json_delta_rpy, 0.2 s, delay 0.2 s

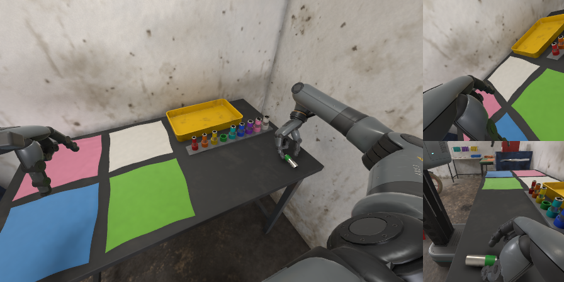R 422 -484 832, -58 8 -81, 28 95 -10, 22, tips 16 20 124, 26 73 125, 6 44 75, -13 40 67. L 470 192 1023, 0 0 -100, -99 17 0, 71, tips 17 13 122, 29 -105 124, 6 -44 75, -13 -40 67. Base. Camera 127 -32 1311, 68 -28 -68, -38 -92 0

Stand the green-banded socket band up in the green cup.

{}
